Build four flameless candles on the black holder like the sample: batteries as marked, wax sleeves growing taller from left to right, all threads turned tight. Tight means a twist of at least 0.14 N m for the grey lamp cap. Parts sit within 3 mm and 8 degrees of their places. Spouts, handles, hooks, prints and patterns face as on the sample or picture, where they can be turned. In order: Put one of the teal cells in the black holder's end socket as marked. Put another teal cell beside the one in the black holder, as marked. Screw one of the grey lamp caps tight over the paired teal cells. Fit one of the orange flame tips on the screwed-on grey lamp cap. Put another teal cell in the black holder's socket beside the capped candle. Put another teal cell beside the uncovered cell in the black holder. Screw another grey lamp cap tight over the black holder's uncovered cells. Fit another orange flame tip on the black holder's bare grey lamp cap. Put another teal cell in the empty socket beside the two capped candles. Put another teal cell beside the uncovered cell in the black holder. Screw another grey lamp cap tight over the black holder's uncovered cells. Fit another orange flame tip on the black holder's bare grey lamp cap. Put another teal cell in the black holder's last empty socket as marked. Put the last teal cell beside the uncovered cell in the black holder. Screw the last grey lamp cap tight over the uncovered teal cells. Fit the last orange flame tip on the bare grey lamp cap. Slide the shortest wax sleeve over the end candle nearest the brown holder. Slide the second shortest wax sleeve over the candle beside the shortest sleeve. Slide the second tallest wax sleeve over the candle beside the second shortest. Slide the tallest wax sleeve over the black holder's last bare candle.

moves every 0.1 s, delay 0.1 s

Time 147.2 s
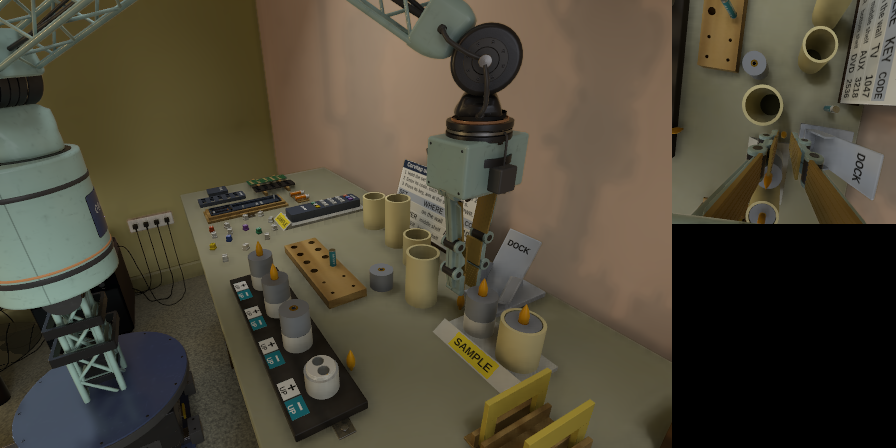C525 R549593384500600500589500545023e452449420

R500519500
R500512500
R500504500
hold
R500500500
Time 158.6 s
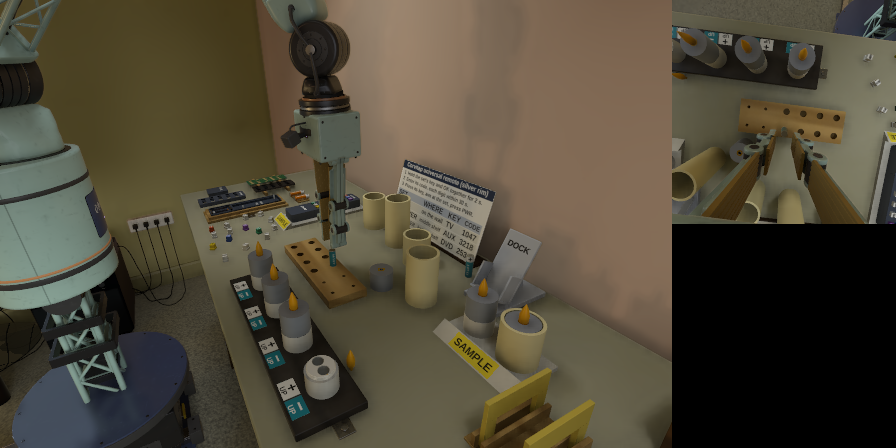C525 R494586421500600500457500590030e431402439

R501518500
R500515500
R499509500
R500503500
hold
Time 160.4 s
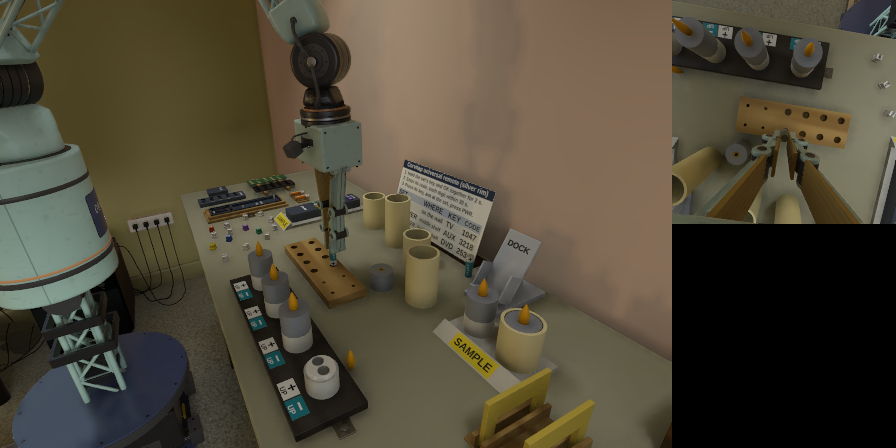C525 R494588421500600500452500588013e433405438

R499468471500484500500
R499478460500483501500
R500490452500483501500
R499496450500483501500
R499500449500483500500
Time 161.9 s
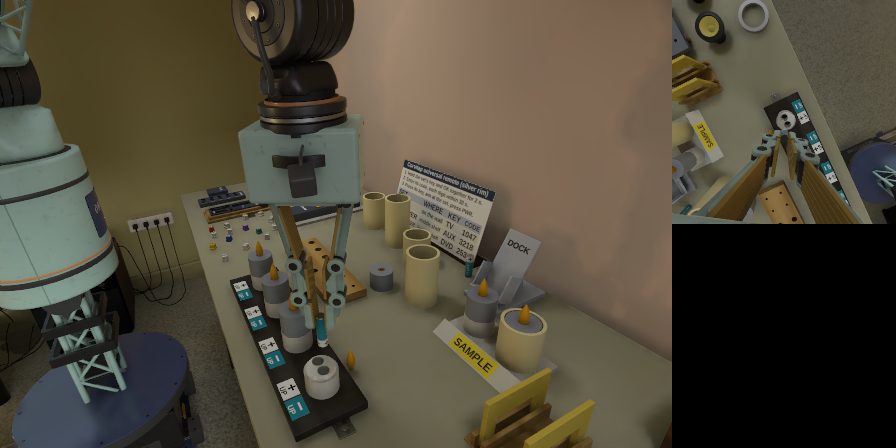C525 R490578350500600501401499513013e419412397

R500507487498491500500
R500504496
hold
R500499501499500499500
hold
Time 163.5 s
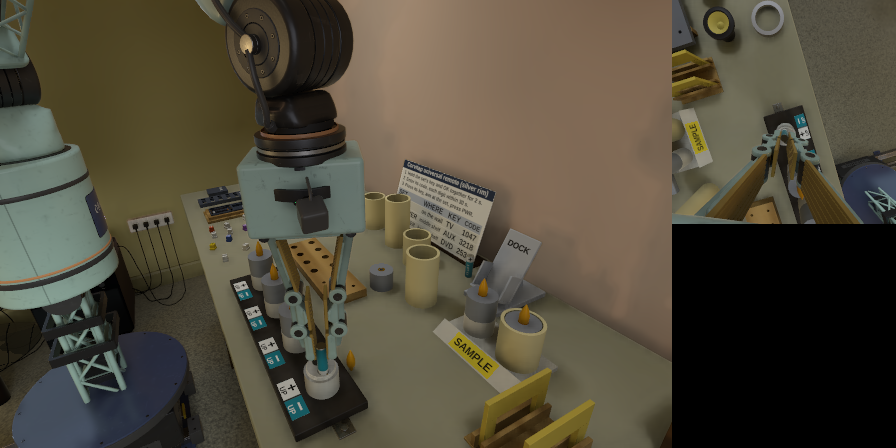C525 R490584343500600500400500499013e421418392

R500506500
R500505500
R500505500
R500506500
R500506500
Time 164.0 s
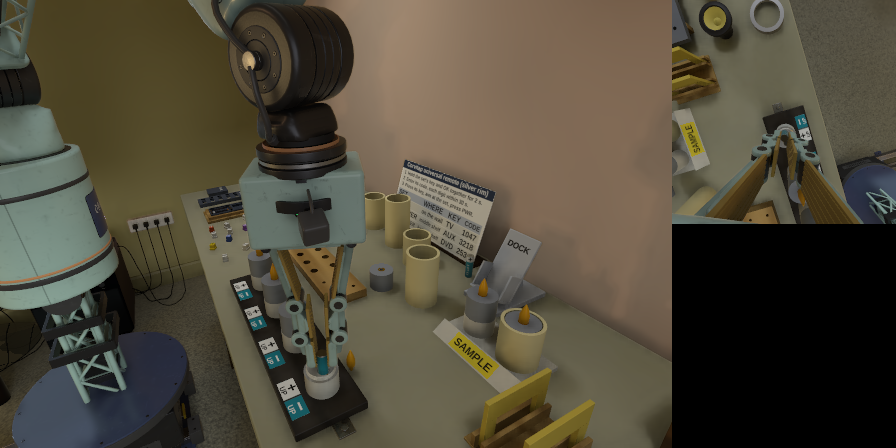C525 R490587343500600500400500499013e421420392

R500505500
R500505500500500500512
hold
hold
hold
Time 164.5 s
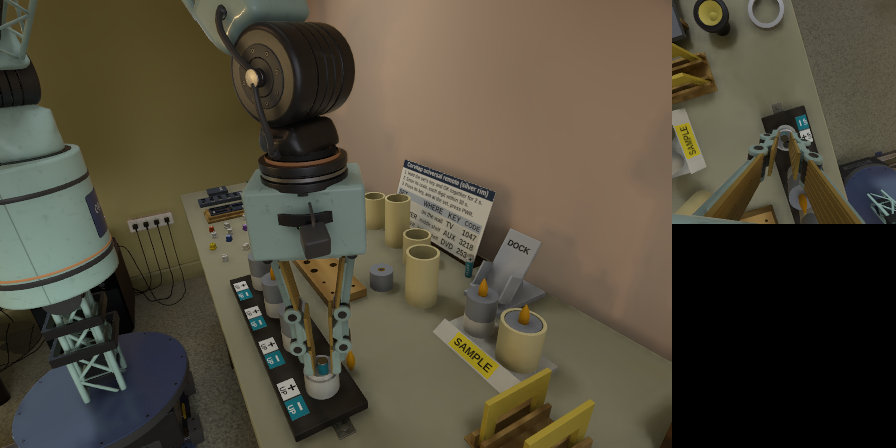C525 R490590343500600500400500499026e422422391

hold
hold
R500499500
R500493500500499500500
R501484501500498500500
R505472505500496500500
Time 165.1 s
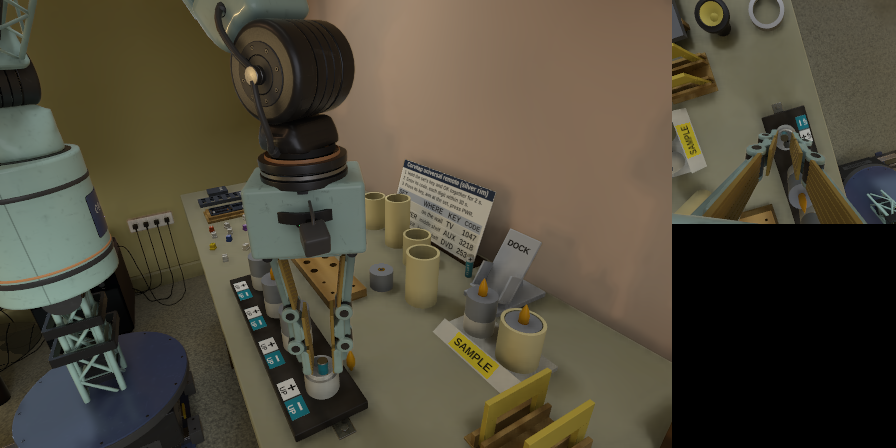C525 R490589343500600500400500498025e422421391

R510465511500493500500
R520467521500492501500
R529476530500492501500
R535489535500492501500
R536495537500492500500
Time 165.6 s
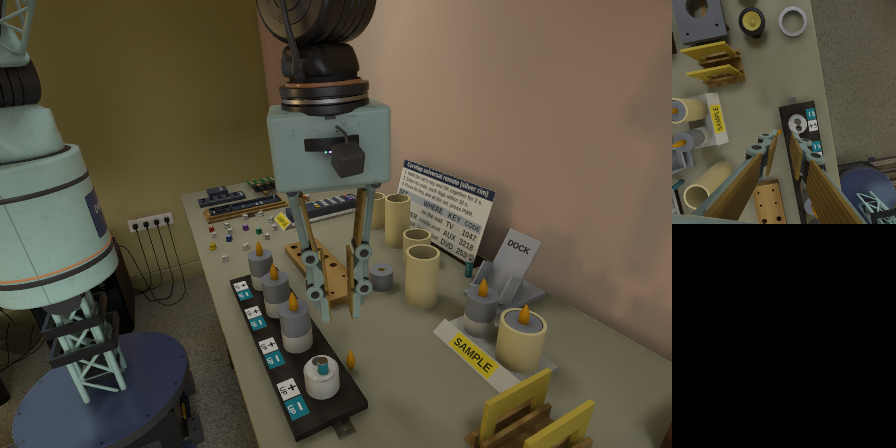C525 R498573351500600500401500486025e422413400

R537500537501492500500
R536502537501492500500
R536502537500492499500
R536501538500492499500
R536501537501492499500
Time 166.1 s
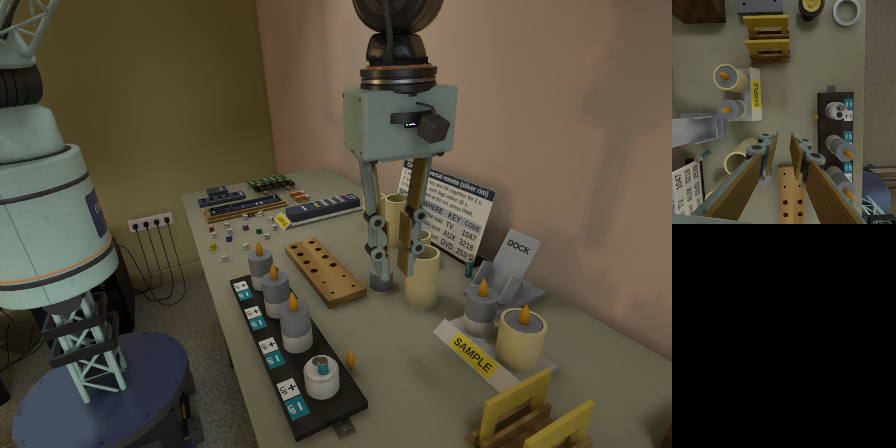C525 R517572369499600500404499472025e433419413

R536503537501492499500
R536501537501492498500
R536501537500492498500
R537503536500492499500
R536504537501492499500
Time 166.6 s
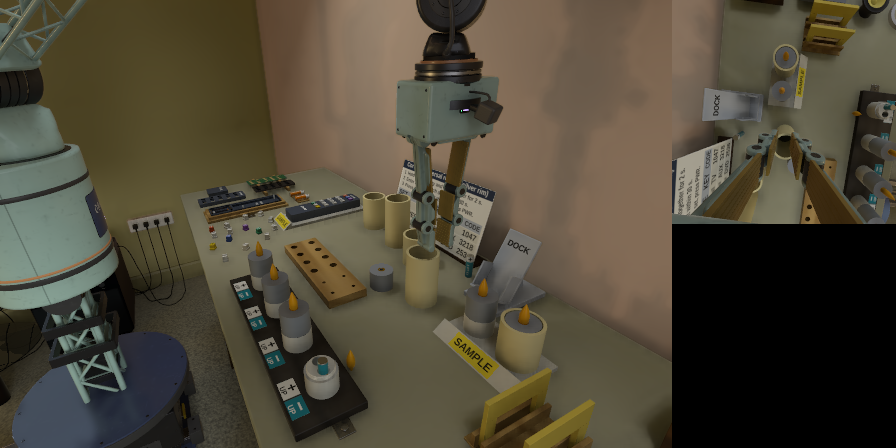C525 R539573391499600499410499457025e444428425

R535509536501492498500
R532514533501493498500
R526521526500493498500
R517526517500492498500
R508521508501494498500
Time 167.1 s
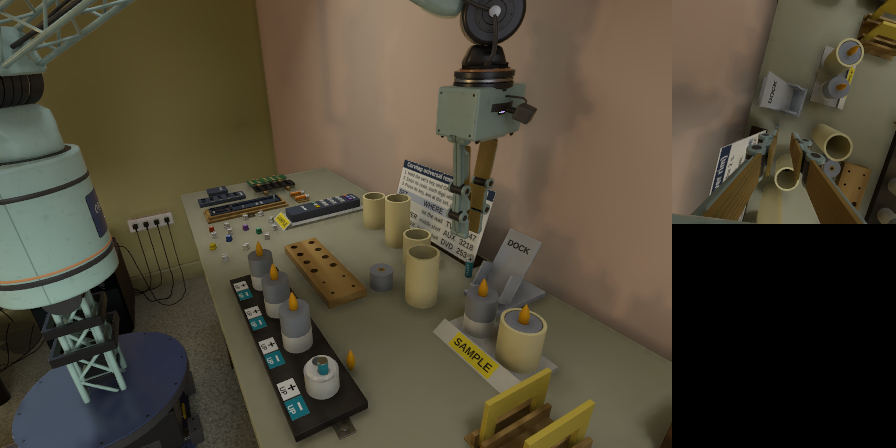C525 R556577408499600500417499445025e455444436

R504514502501496498500
R501507500
hold
hold
hold
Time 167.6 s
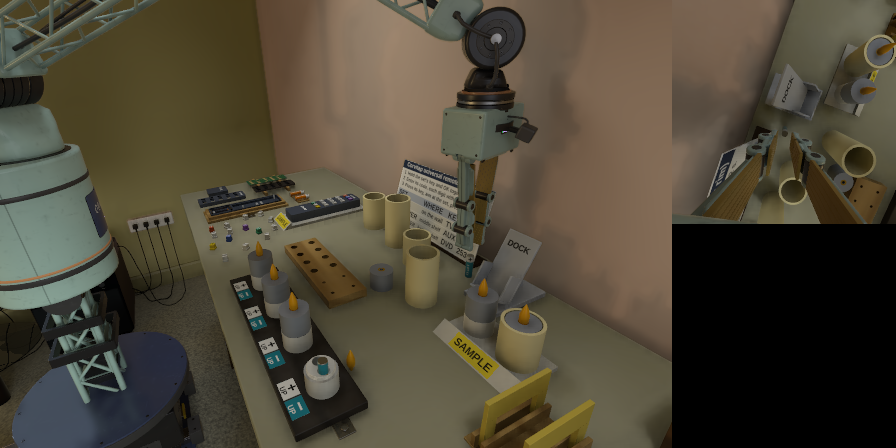C525 R560586411500600500421500438025e457449437

hold
R500504500
R500510500
R500516500
R499518500
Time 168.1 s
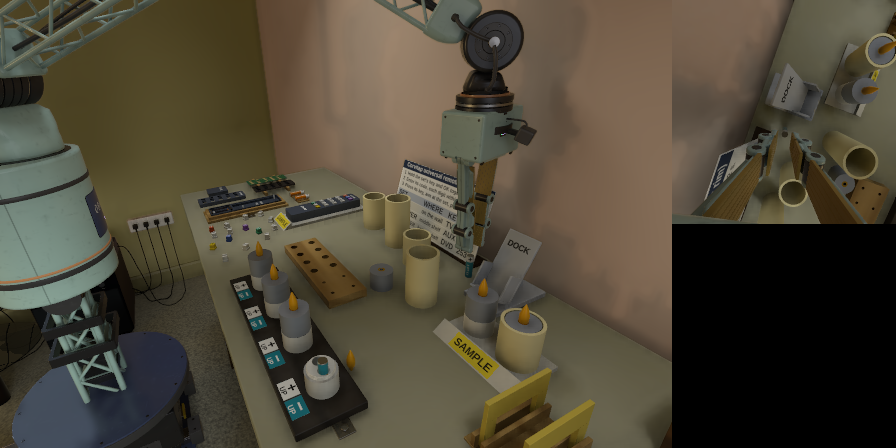C525 R560587411500600500421500438025e457450436

R499515500
R500510500
R501504500
hold
hold
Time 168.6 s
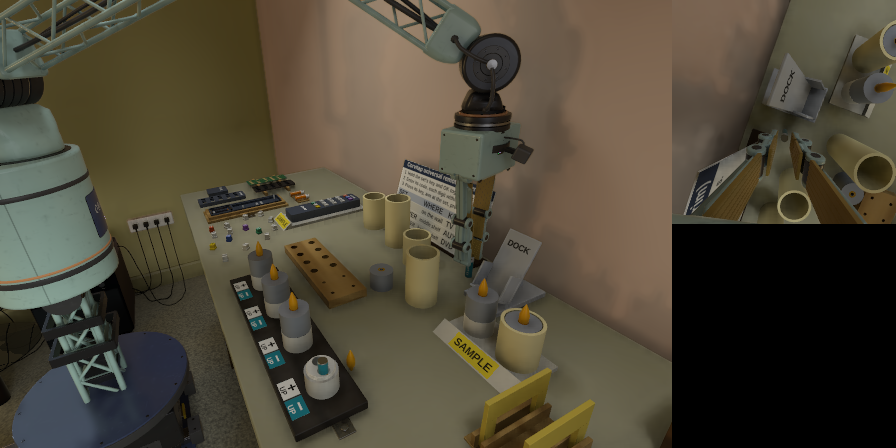C525 R560594411500600500421500438025e459454436

R500499500500500500486
hold
R500500500
hold
hold
hold
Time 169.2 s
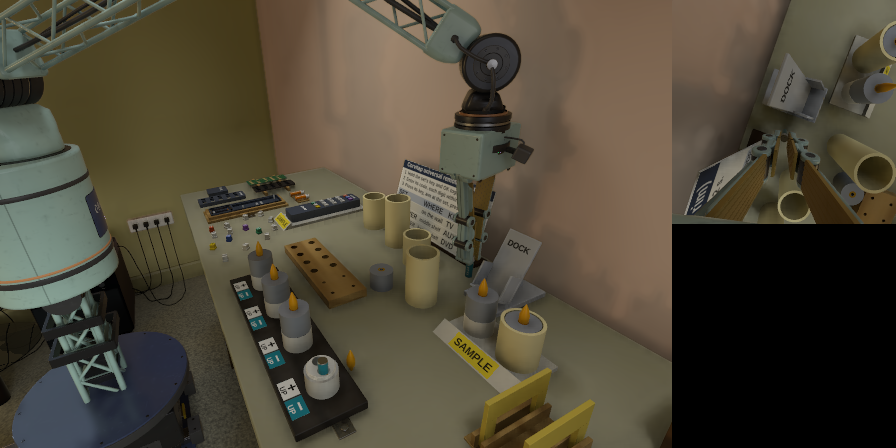C525 R560594411500600500421500438013e459454436

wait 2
R500492500
R499482499500501500500
R498466498500502500500
R495456496500502501500
R490450491500503501500
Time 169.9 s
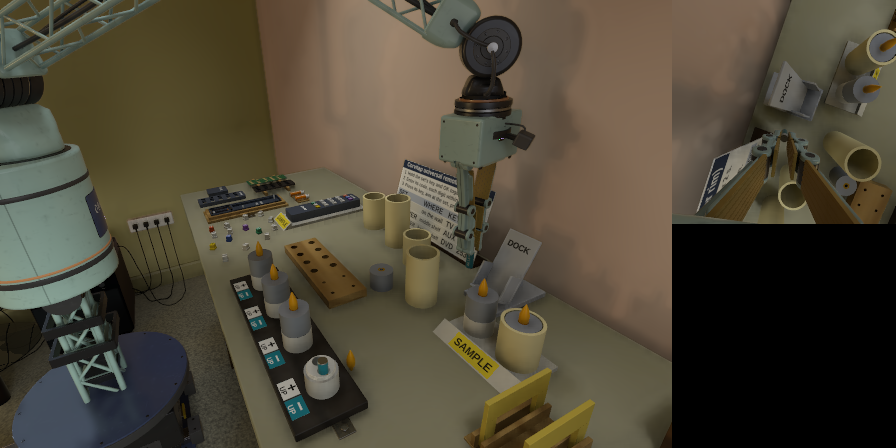C525 R560586411501600500420501439013e457448436

R484452485
R475462477501502501500
R468474469501503501500
R463489464500503501500
R460500463500503502500
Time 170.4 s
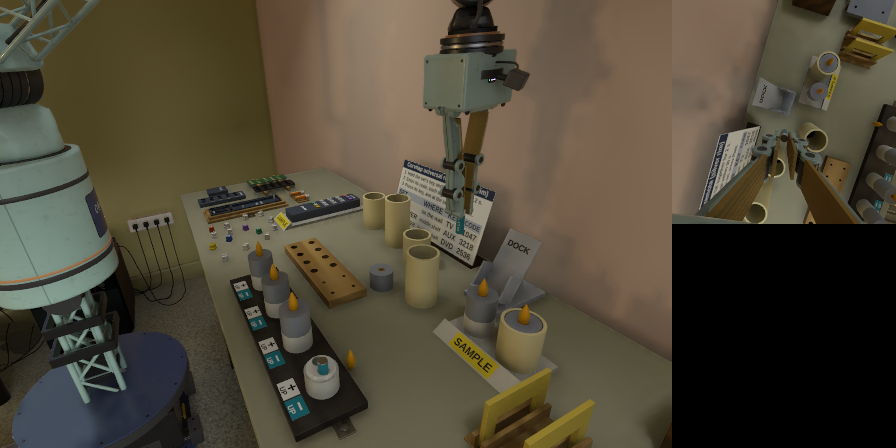C525 R549564401501600500418501443013e446427432

R460506463500503502500
R460507462
R460506462500502501500
R460507462500503501500
R460507462500503502500
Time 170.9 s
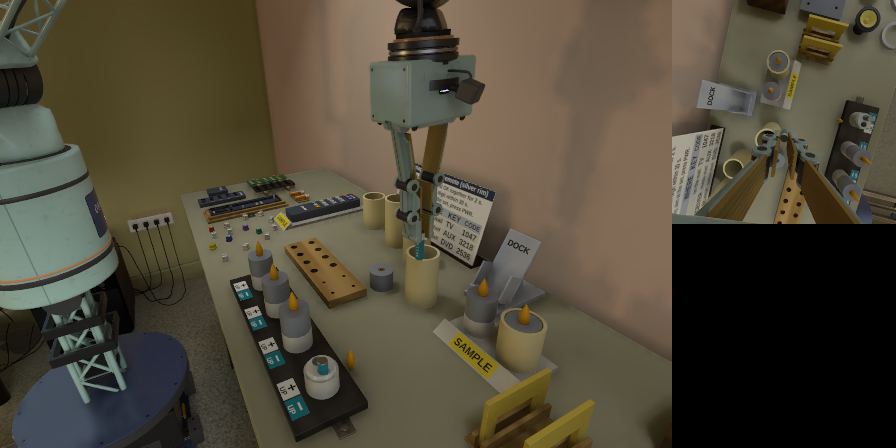C525 R528565383501600500415501447013e434416419

R460507463499503502500
R461507462
R461507463499502501500
R461509463500503501500
R461512465500503501500
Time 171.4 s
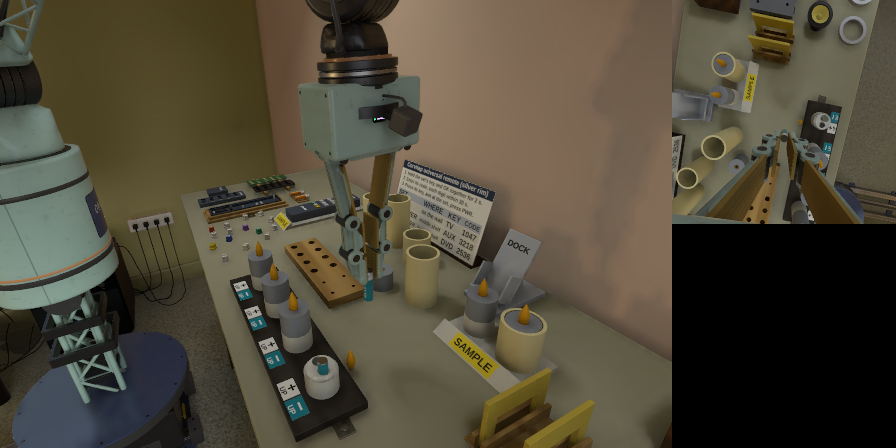C525 R504570361501600500413501451013e424410406

R467516469499503501500
R475518476
R486517487499502502500
R494513495
R499507499
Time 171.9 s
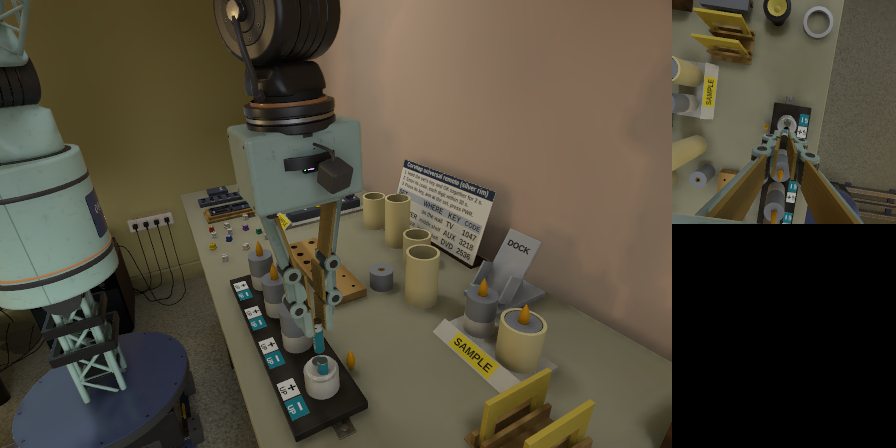C525 R488578347501600501410501456013e418412395

hold
hold
hold
hold
R501502500
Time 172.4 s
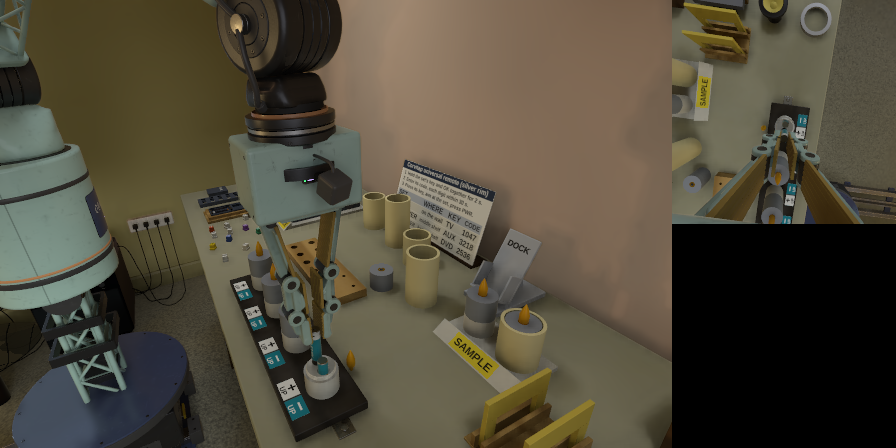C525 R487580346500600500410500456013e419413395

R501504500
R501505500
R500505500
R500506500
R499506500
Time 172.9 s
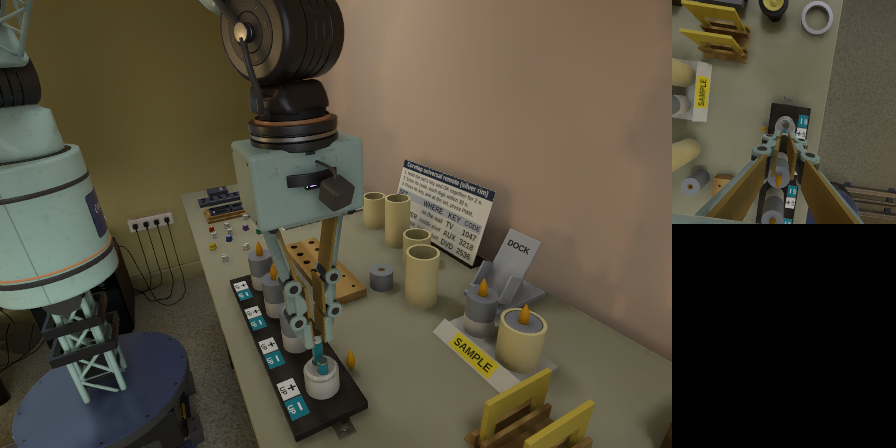C525 R488582346500600500410500456013e419414395

R500506500
R500506500
R500506500
R500505501
R500505500
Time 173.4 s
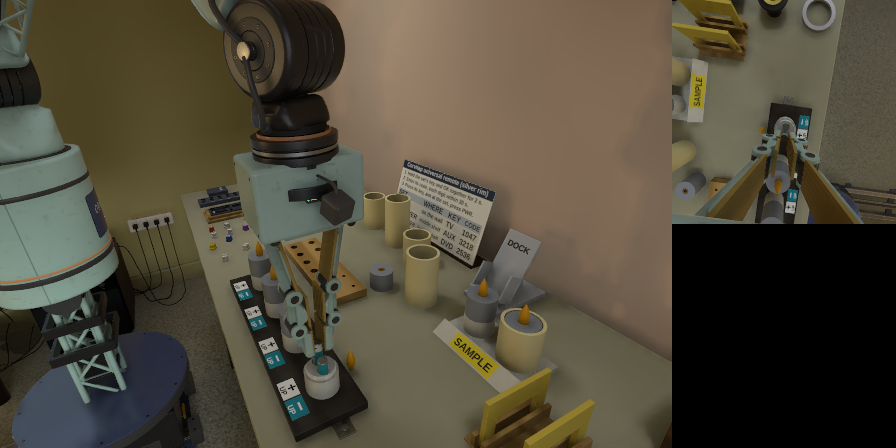C525 R488585346500600500410500456013e420416394

R500505500
R500505500
R500506500
R500506500
R500505500500500500512
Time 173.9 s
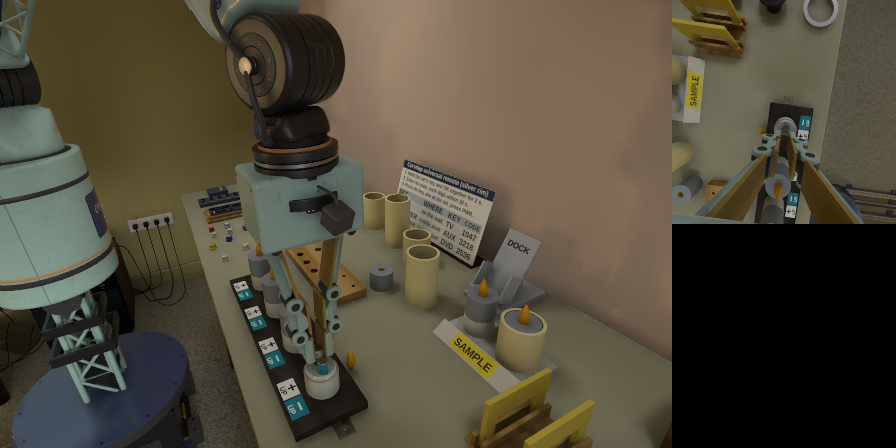C525 R488588346500600500410500456013e421418393

hold
R500501500
hold
hold
hold
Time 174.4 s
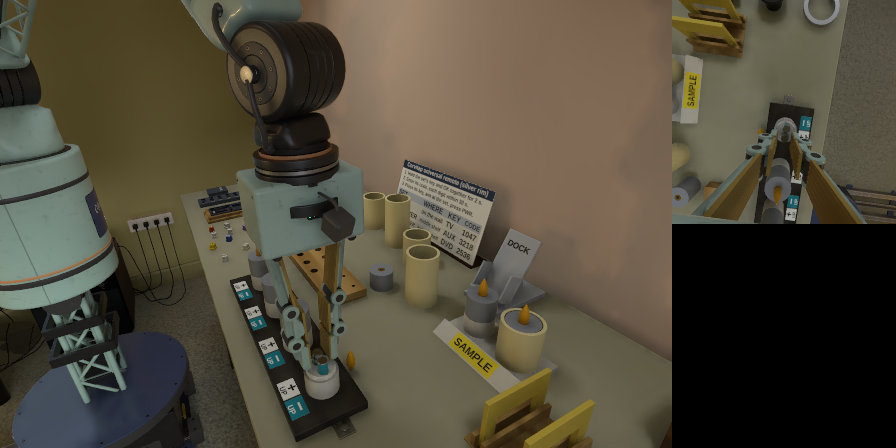C525 R488590346500600500410500456025e422419393

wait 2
R500492500
R501483502500500500530
R506474514
R513472527
R518480540500501500500
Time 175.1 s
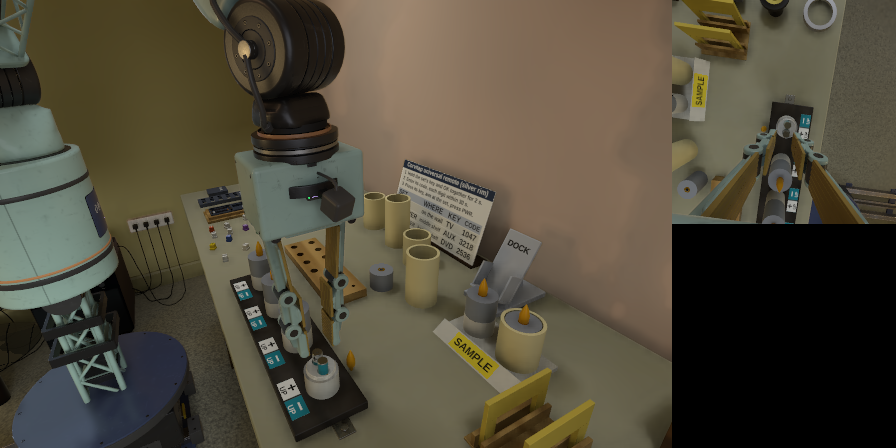C525 R489583349500600500410500456038e420414396

R521493547
R523503551
R523506551
R523506550
R523506550
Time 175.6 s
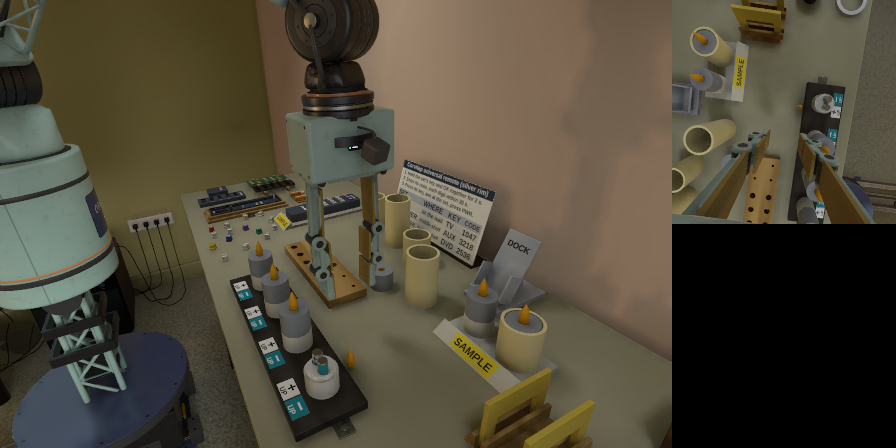C525 R501579374500600499410500457055e427410412

R523507550
R522509549
R519512543501501499500
R516513534
R510513521
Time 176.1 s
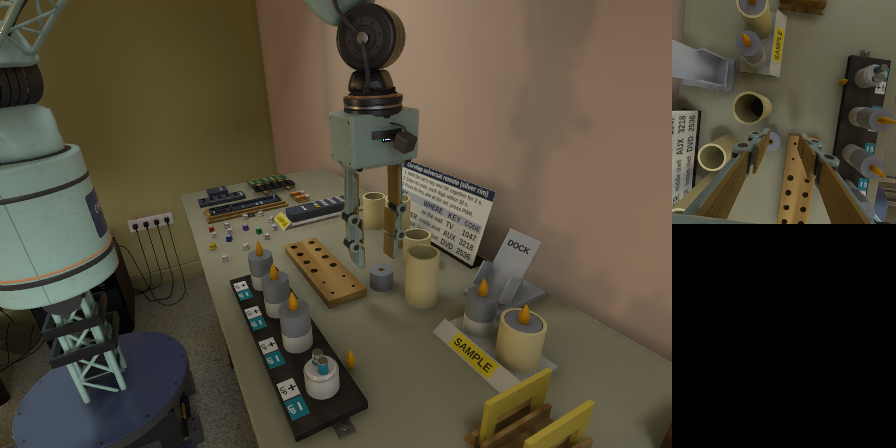C525 R512583398499600499410499457055e437414428

R505512511
hold
R500501500
R499500499501500500500
hold
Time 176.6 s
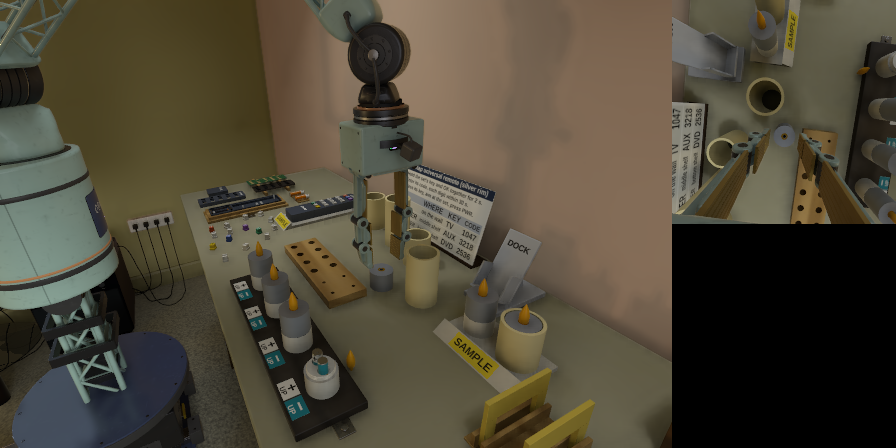C525 R517588406500600499409500458055e440417431

R500500500
hold
hold
hold
R500505500
R500511500
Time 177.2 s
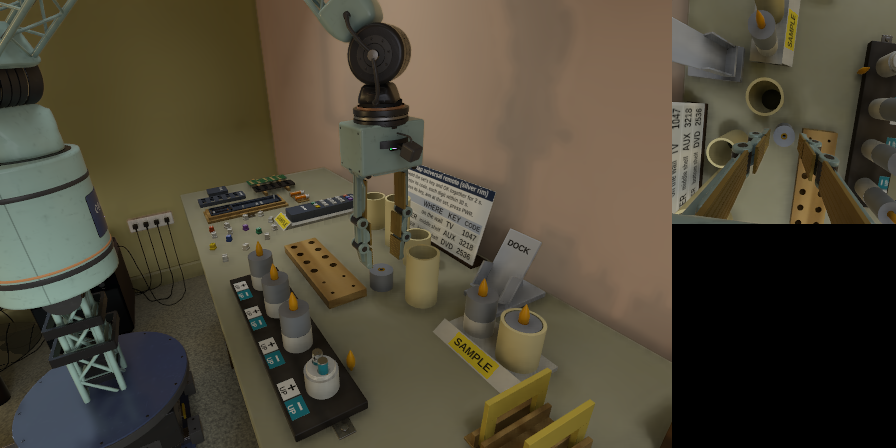C525 R516588406500600500409500458055e440418431

R500517500
R500518500
R500515500
R500509500
hold
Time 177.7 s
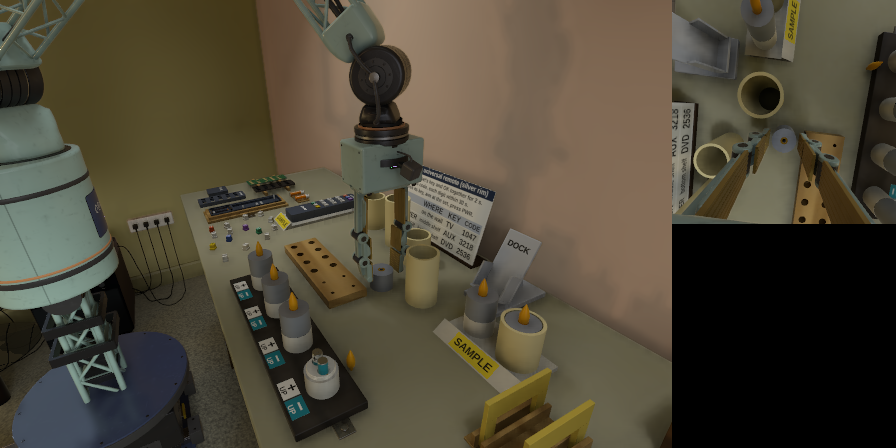C525 R516596406499600500409500458055e443423430

R500501500
hold
R500500500500500500487
hold
hold
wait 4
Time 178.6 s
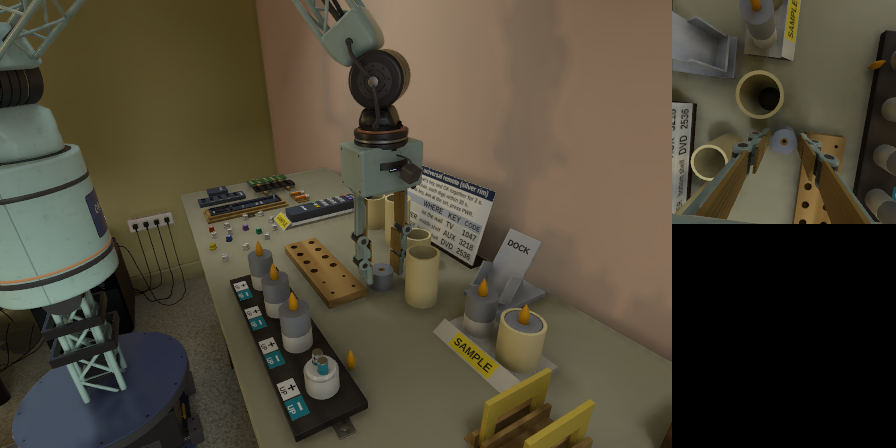C525 R516597406500600500409500458052e443423430

hold
hold
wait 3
R500494500500499500500
R499486498500497500500
R496474490500496500500
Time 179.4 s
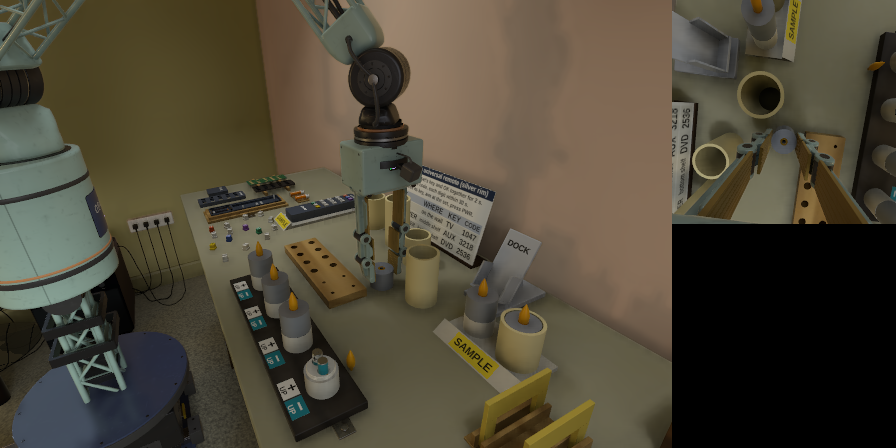C525 R516595406500600500410500457045e443423430

R492468480500495500500
R487470468501495501500
R484478460501495501500
R482486455500495501500
R482490454499495500500
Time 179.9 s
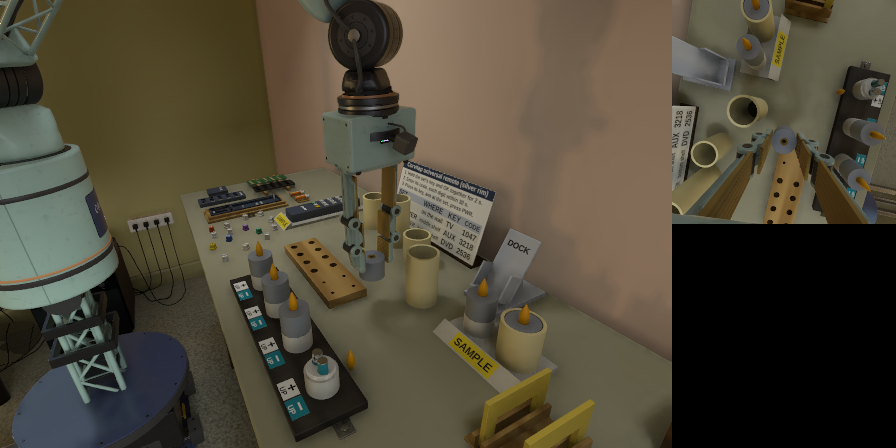C525 R510581391500600501415501448045e434413423

R481492453499494500500
R481493453499494501500
R481493453499495501500
R481494454499495501500
R481494454499495500500
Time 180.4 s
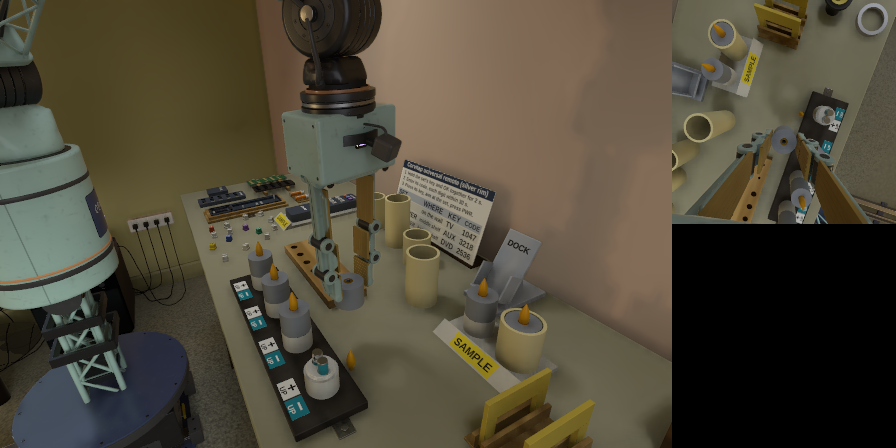C525 R499577365500600501421501439045e425411408

R482496455499495500500
R485501461499495501500
R488505469499495501500
R493508481499496500500
R496507491498497500500
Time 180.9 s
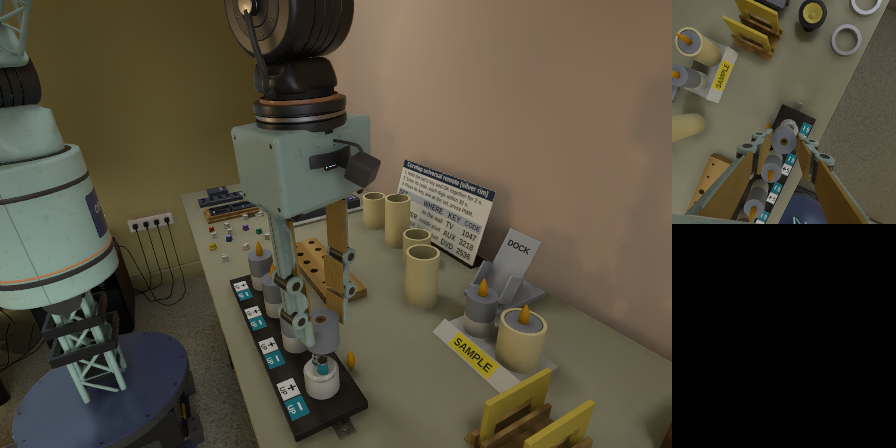C525 R490577344500600501427501432045e419413395

R499505498
R500502500
hold
hold
R500502500
R500506500
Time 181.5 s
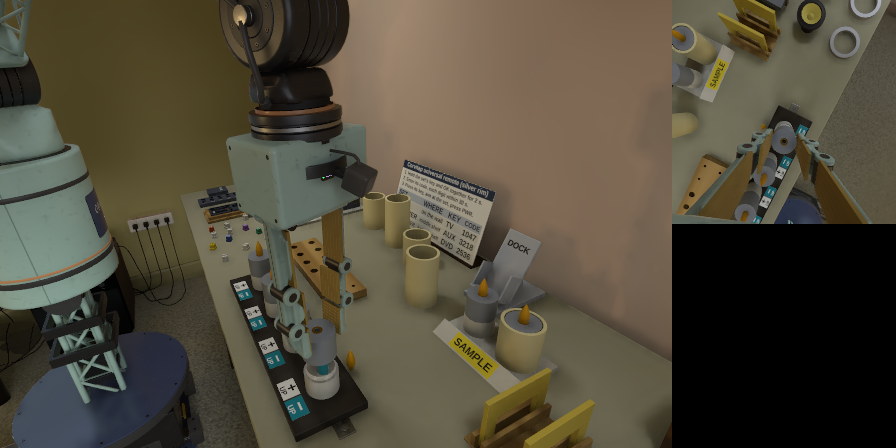C525 R489579343500600500428500430045e419414394

R500510500
R500511500
R500510500
R500508500
R500505500
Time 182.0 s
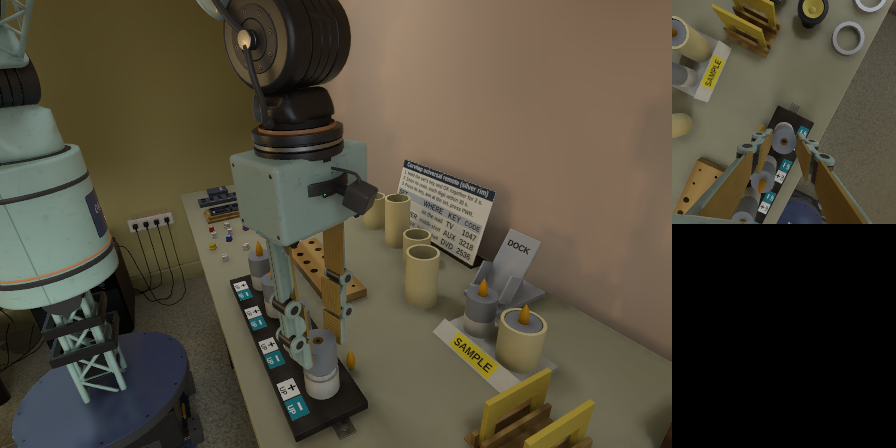C525 R489584343500600500428500430045e420417393

R501503500
hold
hold
R500502500500508500500
R500503500500518500500
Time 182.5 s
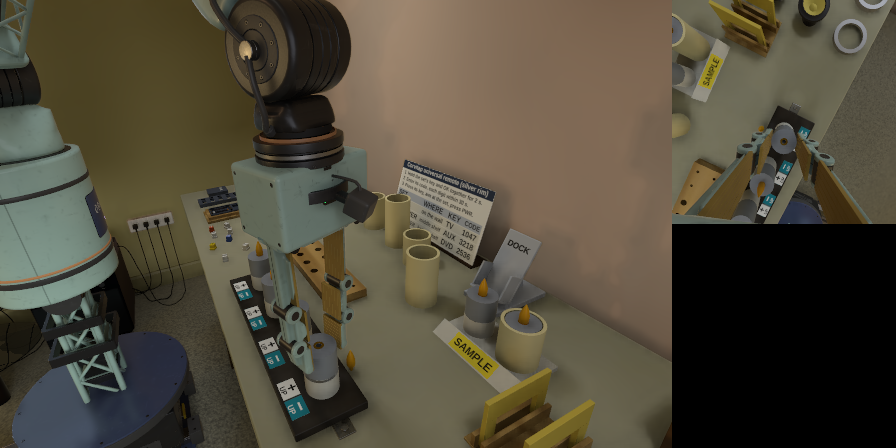C525 R489585343500600500427500432045e421418392

R500503500500528500500
R500503500500536500500
R500503500500540500500
R501503500500540499500
R501503500500540499500
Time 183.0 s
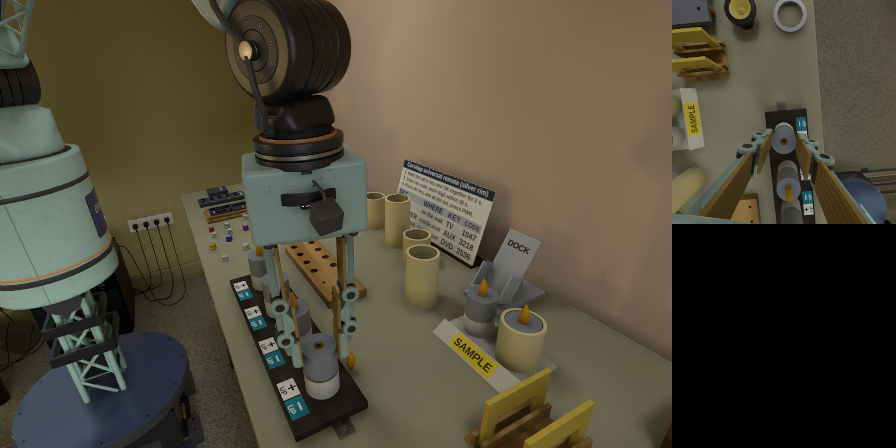C525 R489585343500600500401500486045e421418392

R501503500500540500500
R501502500500540500500
R501502500500541499500
R501502500500541499500
R501502500500540500500
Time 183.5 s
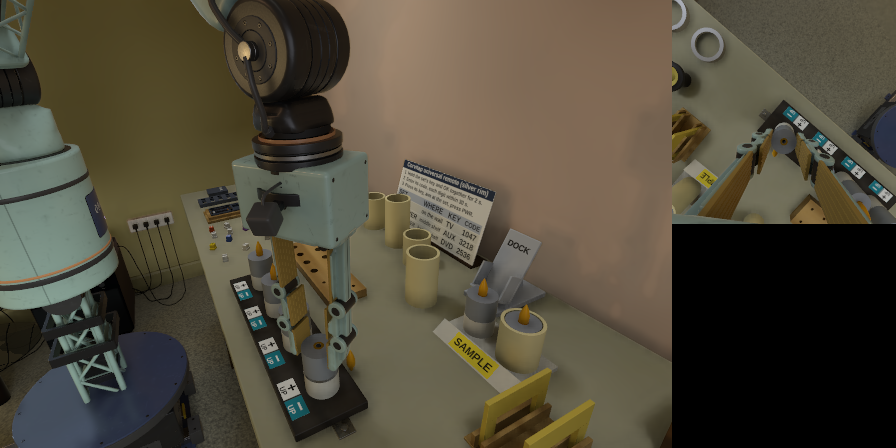C525 R489585343500600500415500552045e421418392

R501502500500540500500
R501502500500540499500
R501502500500540499500
R501502500500540499500
R501502500500540500500
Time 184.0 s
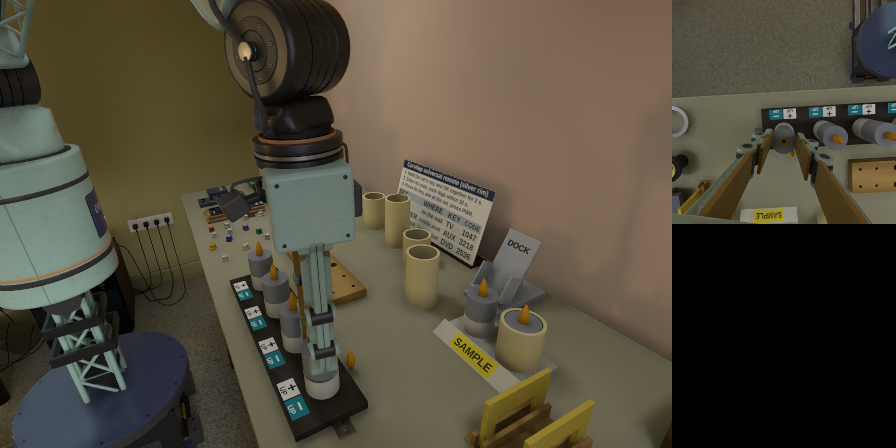C525 R489585343500600500475500597045e421418392

R501502500500540500500
R501502500500540499500
R501502500500540499500
R501502500500540499500
R501502500500540500500
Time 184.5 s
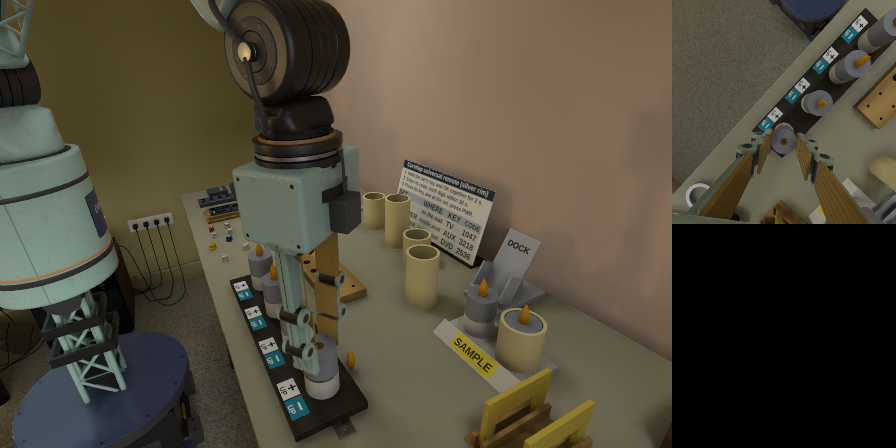C525 R489585343500600500555500583045e421418392

R501502499500540500500
R501502499500540500500
R501502499499540499500
R501502499499540499500
R501502499500540500500
